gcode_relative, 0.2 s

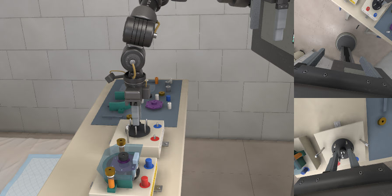R 564 -58 92, 1 -1 -100, -31 -95 0, 31. L 256 142 403, 0 0 -100, 0 -100 0, 110. Base. Camera 684 932 623, -14 -90 -42, -98 18 -4

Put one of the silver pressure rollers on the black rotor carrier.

T1 G91 G1 X-1.5 Y-2.9 Z29.5 A0.2 B0.1 C-1.0 S30.6
